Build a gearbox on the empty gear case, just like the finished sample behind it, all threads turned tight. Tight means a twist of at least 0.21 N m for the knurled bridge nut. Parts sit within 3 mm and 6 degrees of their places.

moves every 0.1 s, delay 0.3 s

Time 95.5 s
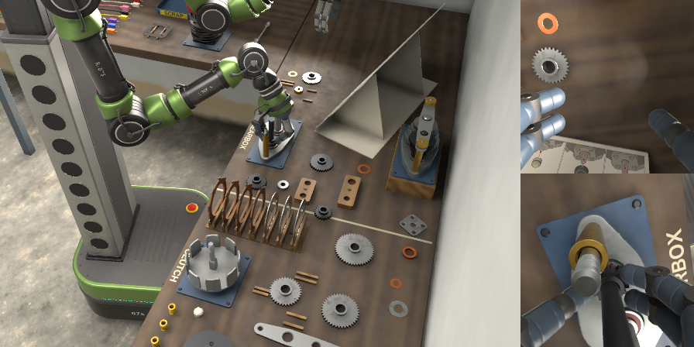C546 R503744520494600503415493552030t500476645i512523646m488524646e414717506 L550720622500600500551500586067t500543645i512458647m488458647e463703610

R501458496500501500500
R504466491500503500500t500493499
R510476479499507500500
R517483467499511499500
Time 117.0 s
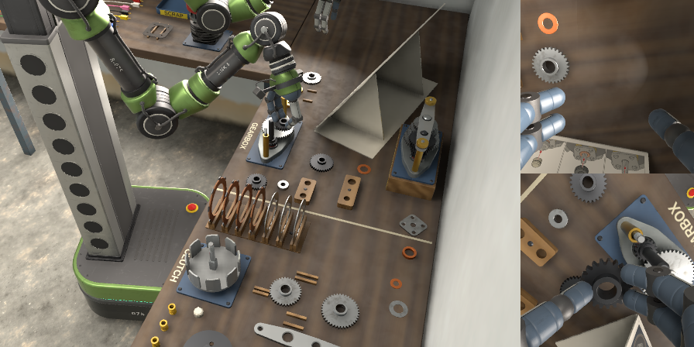C546 R509720508498600502441497581022t500480643i512519646m488520646e430713508 L550720622500600500551500586067t500543645i512458647m488458647e463703610

R491511515501489500500
R494510509
hold
R498503501
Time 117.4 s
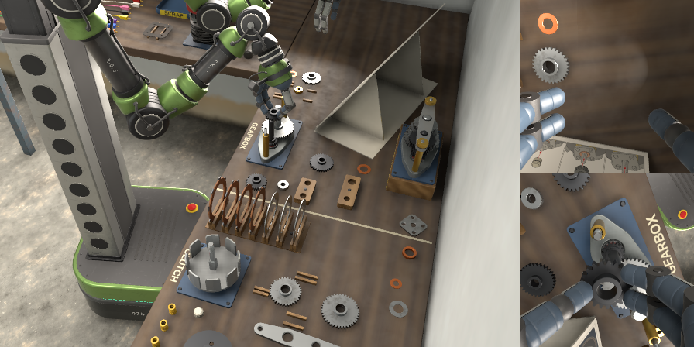C546 R504722519498600502423497563022t500480643i512519646m488520646e423715509 L550720622500600500551500586067t500543645i512458647m488458647e463703610

hold
hold
hold
R499502499499500500500
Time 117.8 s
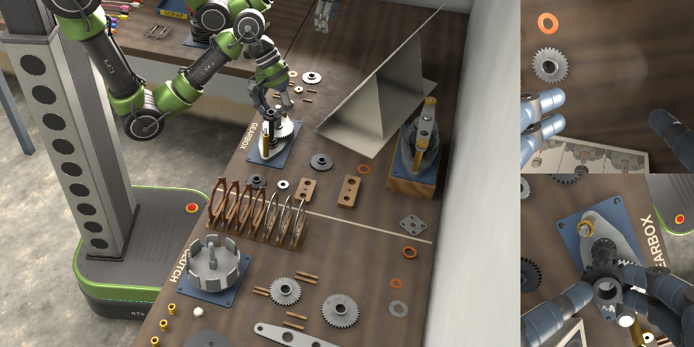C546 R503724521497600502420497560022t500480643i512519646m488520646e421715508 L550720622500600500551500586067t500543645i512458647m488458647e463703610

R499504499498500500500
R499506499
R500506499
R499506499
R499507499
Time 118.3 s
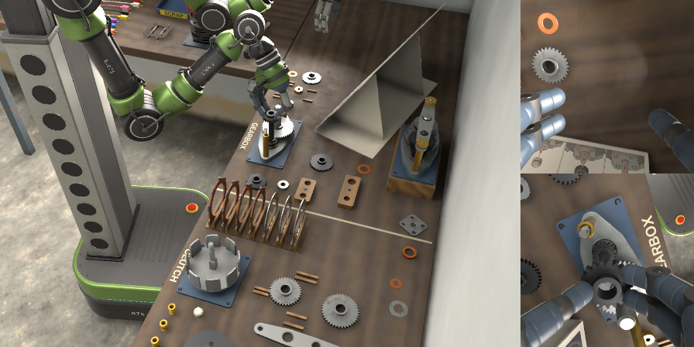C546 R503725520497600501420497560022t500480643i512519646m488520646e421715508 L550720622500600500551500586067t500543645i512458647m488458647e463703610

R499511500
R499515500
R499518500
R499519499
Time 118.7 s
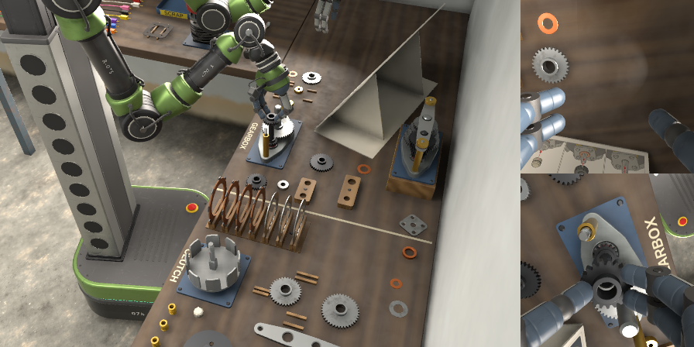C546 R503728520497600500420497560022t500480643i512519646m488520646e419716508 L550720622500600500551500586067t500543645i512458647m488458647e463703610

R499520499
R498520499
R498520500
R499518500
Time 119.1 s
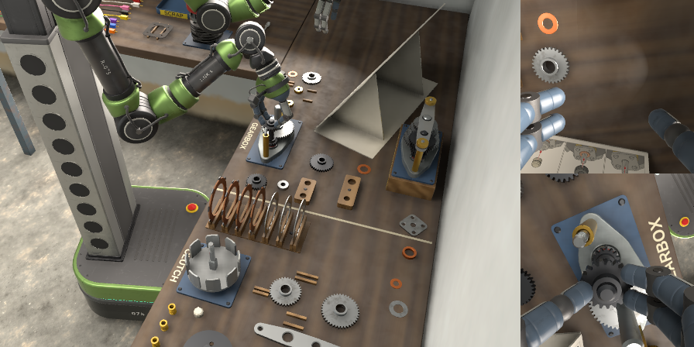C546 R503734520497600500420497560022t500480643i512519646m488520646e416716507 L550720622500600500551500586067t500543645i512458647m488458647e463703610

R499514500
R499508500
R499504500
hold
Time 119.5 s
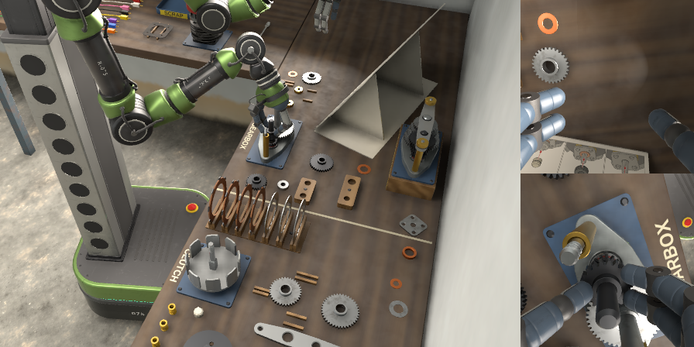C546 R503741520497600500420497560022t500480643i512519646m488520646e414716506 L550720622500600500551500586067t500543645i512458647m488458647e463703610

hold
hold
R499499499500499500500t500520491i500482493
Rt500509497i500493497m500493497
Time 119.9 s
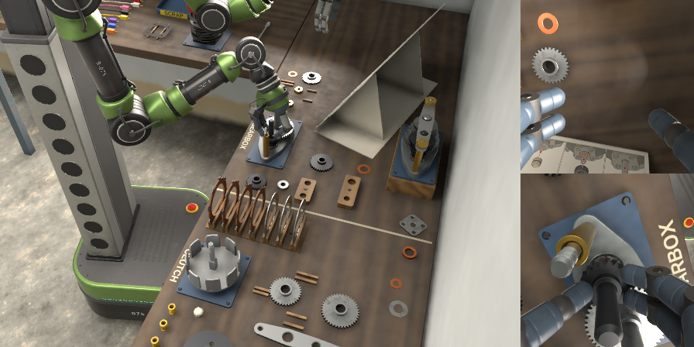C546 R503743520497600500420497560022t500480643i512519646m488520646e413717506 L550720622500600500551500586067t500543645i512458647m488458647e463703610

Rt500486502i500515501m500515501
R499498500t500469503i500531501m500530501
Rt500466502i500533501m500532501
R499498500t500478500i500521499
R499493500i500509499m500509499
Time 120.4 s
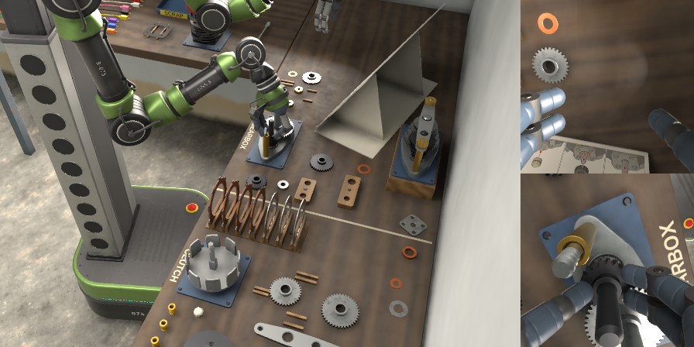C546 R503743520497600500420497560033t500475644i512525646m488525646e413717506 L550720622500600500551500586067t500543645i512458647m488458647e463703610

R499487500t500498500
R499476500
R499467500
R499461500
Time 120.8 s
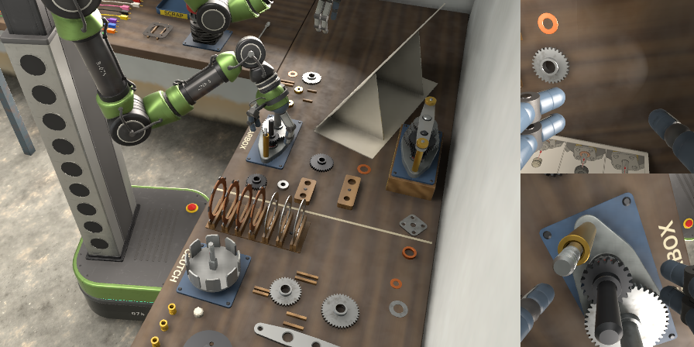C546 R503741520497600500420497560087t500447645i512551647m488552647e414716506 L550720622500600500551500586067t500543645i512458647m488458647e463703610

R500461498
R501466490500501500500
R504472480500503500500
R508478466500506500500
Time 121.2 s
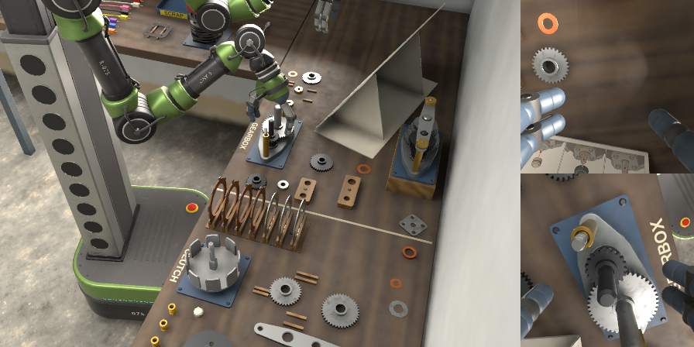C546 R503732520497600500420498560088t500447646i512552647m488552647e417716507 L550720622500600500551500586067t500543645i512458647m488458647e463703610

R512481454500508500500
R515484443499509500500
R516486437499510500500
R517489434499510499500
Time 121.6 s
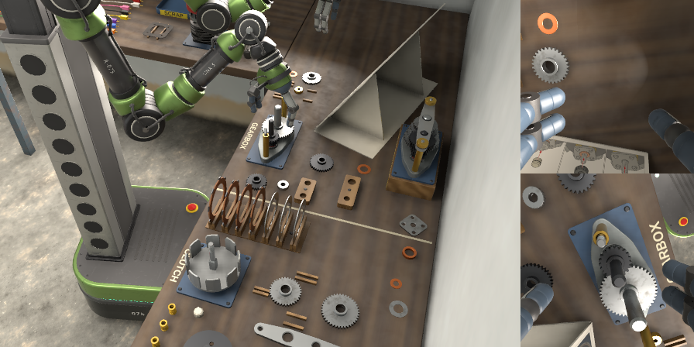C546 R504722515497600501422498562088t500447646i512552647m488552647e423715508 L550720622500600500551500586067t500543645i512458647m488458647e463703610

R517490433500510499500
R517492433500509499500
R517494433500508499500
R517496433499507499500
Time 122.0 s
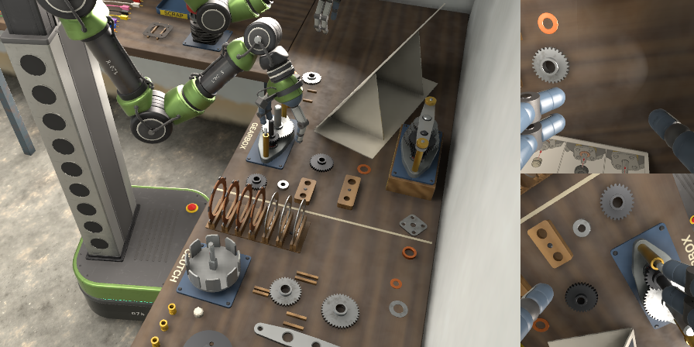C546 R510717492498600501430498571088t500447646i512552647m488552647e431713502 L550720622500600500551500586067t500543645i512458647m488458647e463703610

R517497433499507500500
R517498433499506500500
R517500433499506499500
R517502433499505499500
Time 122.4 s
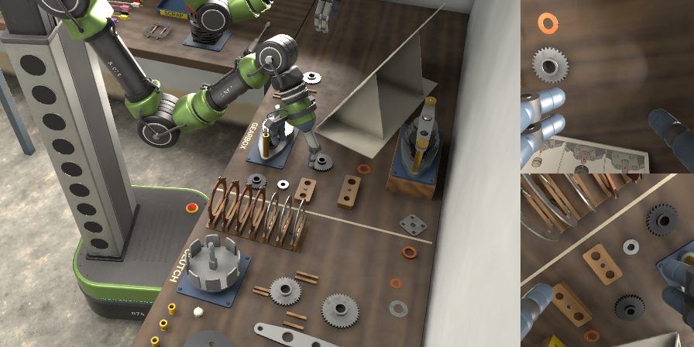C546 R516715472498600502436497577088t500447646i512552647m488552647e437710497 L550720622500600500551500586067t500543645i512458647m488458647e463703610

R517504433499504499500
R517506434500503499500
R517508434500503499500
R517511435
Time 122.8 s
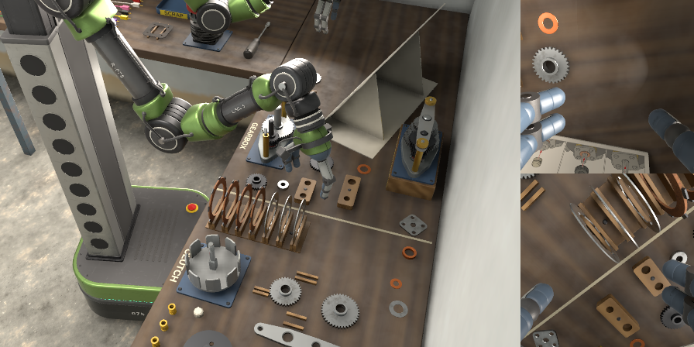C546 R522716449498600501442498581088t500447646i512552647m488552647e444706487 L550720622500600500551500586067t500543645i512458647m488458647e463703610

R517514436
R516519437499501499500
R515523439
R514530444
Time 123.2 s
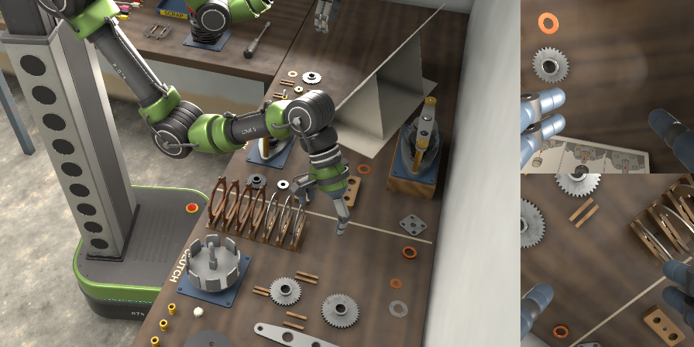C546 R528719424498600502445497583088t500447646i512552647m488552647e451698474 L550720622500600500551500586067t500543645i512458647m488458647e463703610

R513536451
R510539464
R507538476
R503532488
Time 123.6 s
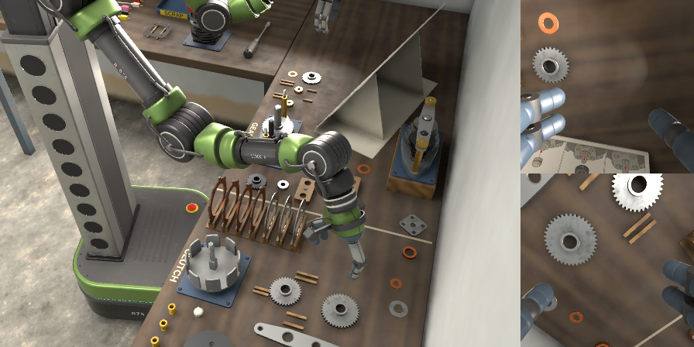C546 R533726405498600502446497584088t500447646i512552647m488552647e455692466 L550720622500600500551500586067t500543645i512458647m488458647e463703610

R501524495
R500514500
hold
hold
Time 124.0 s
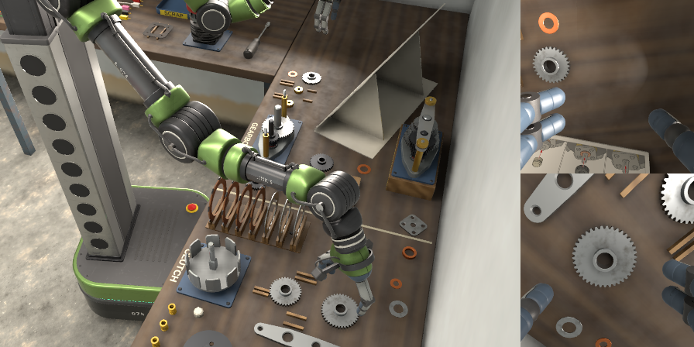C546 R536740394499600502446498584088t500447646i512552647m488552647e458687460 L550720622500600500551500586067t500543645i512458647m488458647e463703610

hold
hold
hold
hold
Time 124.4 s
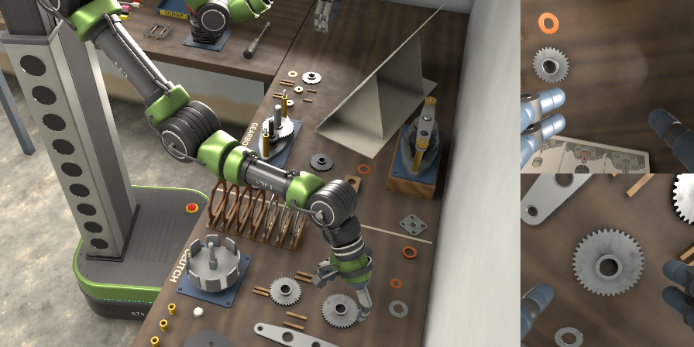C546 R536743394499600501445498584088t500447646i512552647m488552647e458687461 L550720622500600500551500586067t500543645i512458647m488458647e463703610

hold
R499498502
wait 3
R499504501
R498512501
R498522501
R497529501
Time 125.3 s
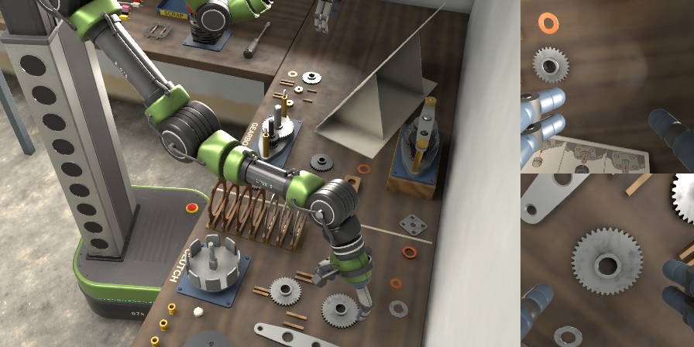C546 R536743394499600501445498584088t500447646i512552647m488552647e458687461 L550720622500600500551500586067t500543645i512458647m488458647e463703610

R497528501
R498523501
R499513501
hold
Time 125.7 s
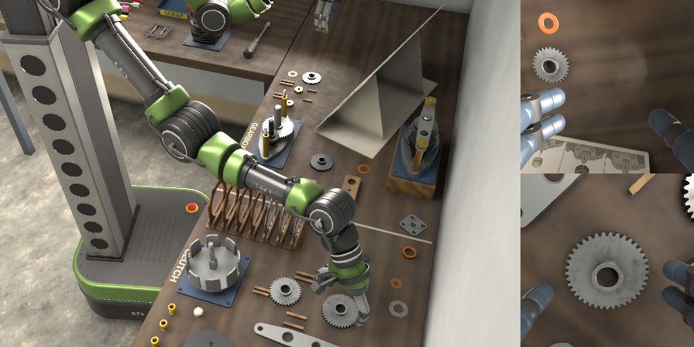C546 R536752394499600501445498584088t500447646i512552647m488552647e458687461 L550720622500600500551500586067t500543645i512458647m488458647e463703610

hold
hold
Rt500504500i500496500m500496500
Ri500495500m500495500
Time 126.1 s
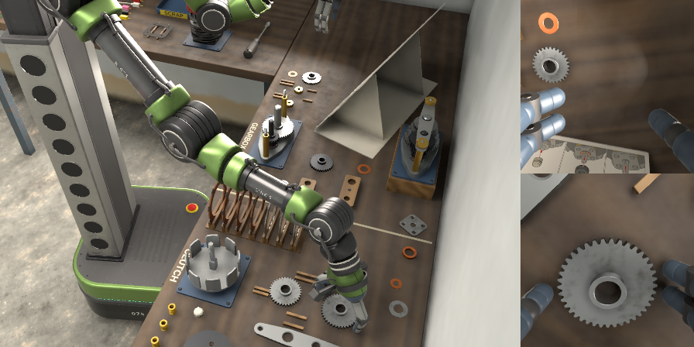C546 R536755394499600501445498584088t500447646i512552647m488552647e458686460 L550720622500600500551500586067t500543645i512458647m488458647e463703610

Rt500505500m500495500
Rt500505500i500495500m500495500
Rt500505500i500495500m500495500
Rt500505500i500495500m500495500
Rt500505500i500495500m500495500
Rt500499500i500495500m500495500
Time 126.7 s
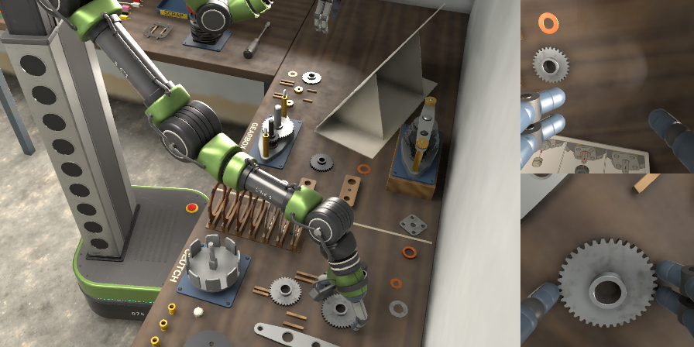C546 R536755394499600501445498584075t500453646i512545647m488545647e458686460 L550720622500600500551500586067t500543645i512458647m488458647e463703610

Rt500507500i500495500m500495500
Rt500522496i500484498m500484498
Rt500537490i500474495m500474495
Rt500538489i500471494m500471494
Rt500534490i500470494m500470494
R498498501t500531490
R498491502i500471493m500471493
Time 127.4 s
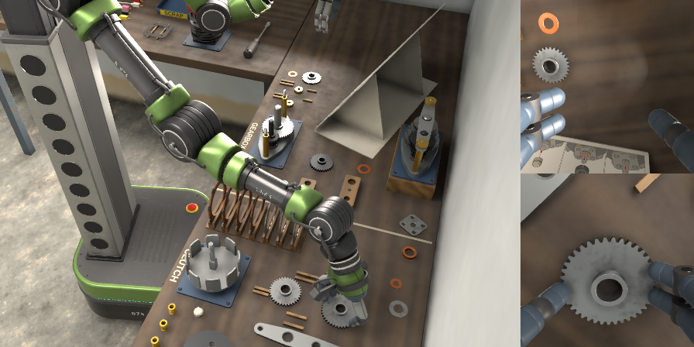C546 R536754394499600501445499584055t500465644i512538646m488538646e458686460 L550720622500600500551500586067t500543645i512458647m488458647e463703610

R498479502t500532489
R498466504
R496455513499499499500
R494450523500498500500
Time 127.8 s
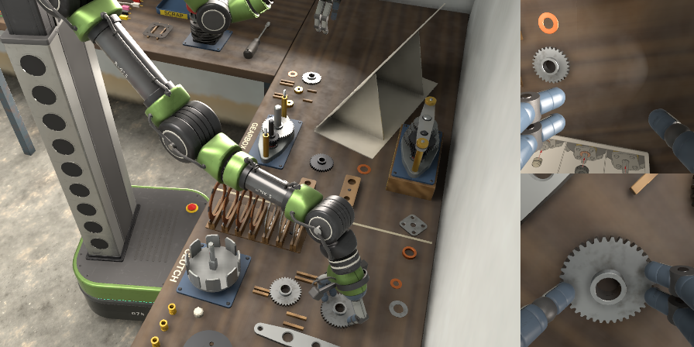C546 R535754395499600502445498584055t500465644i512538647m488537646e458686460 L550720622500600500551500586067t500543645i512458647m488458647e463703610

R492450535500496500500
R490454545500495500500
R488460553500495500500
R487465558500494500500
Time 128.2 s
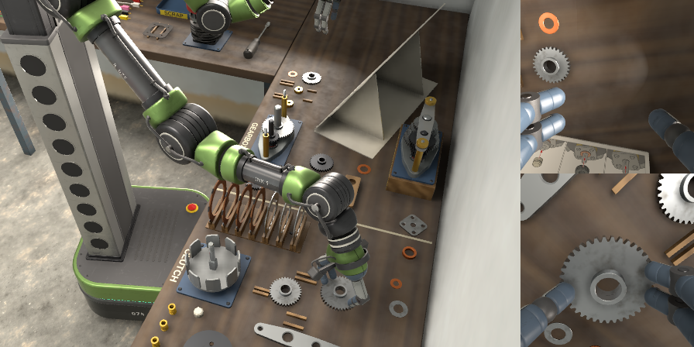C546 R535740399499600501444499583055t500465644i512538647m488538646e455690463 L550720622500600500551500586067t500543645i512458647m488458647e463703610

R486470561500493501500
R486474563500493501500
R486478564501492501500
R486481565501492500500
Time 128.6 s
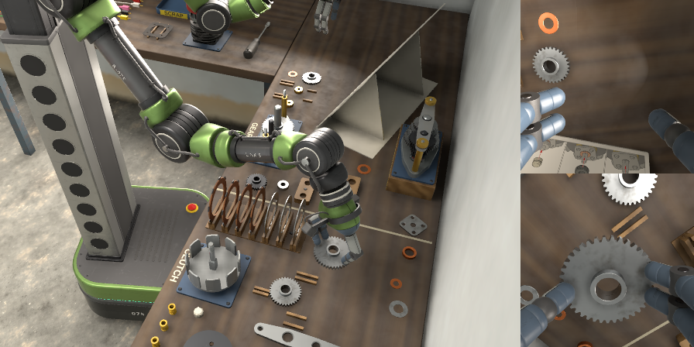C546 R531726419500600500438500579055t500465644i512538647m488538646e450699474 L550720622500600500551500586067t500543645i512458647m488458647e463703610

R485483565501491500500
R485485566501490500500
R485487566500489501500
R485489566500489501500
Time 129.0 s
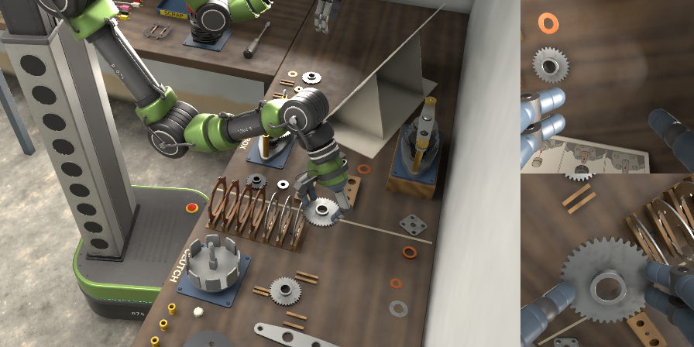C546 R527720438499600500432499573055t500465644i512538647m488538646e446704481 L550720622500600500551500586067t500543645i512458647m488458647e463703610

R485491567500488501500
R485492566501488500500
R485494567501487500500
R485495566501487500500
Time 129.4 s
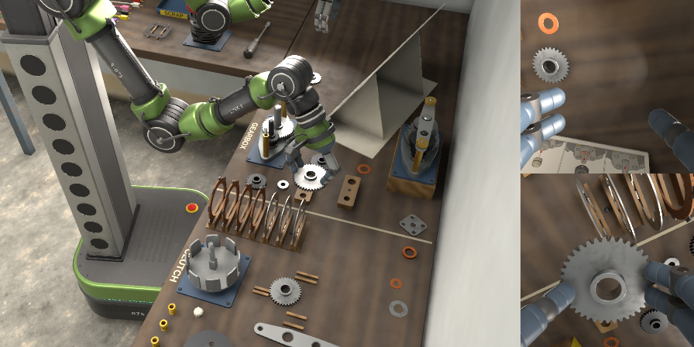C546 R522716462499600500423499563055t500465644i512538647m488538646e440709492 L550720622500600500551500586067t500543645i512458647m488458647e463703610

R485496566501486500500
R485498566501486501500
R485500566500485500500
R485501566500485500500
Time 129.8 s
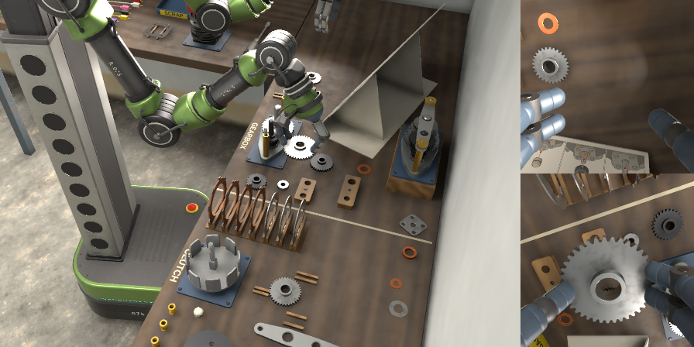C546 R518714482499600500415499552055t500465644i512538647m488538646e436711498 L550720622500600500551500586067t500543645i512458647m488458647e463703610

R485503566500484500500
R485506565501484501500
R486509563501485501500
R487512559501486500500
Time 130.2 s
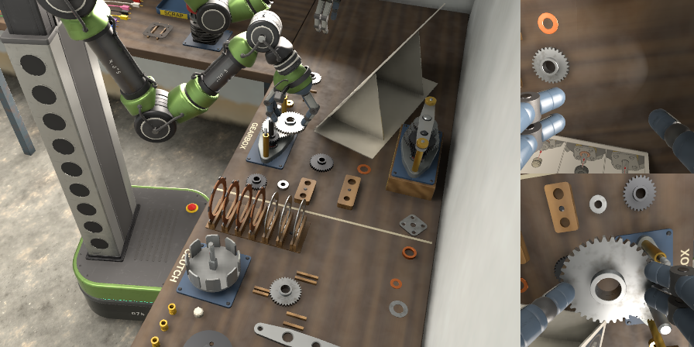C546 R513715507499600499406499535055t500465644i512538647m488537646e430713506 L550720622500600500551500586067t500543645i512458647m488458647e463703610

R488516551501488500500
R490518541501490500500
R493517527500493500500
R496515515
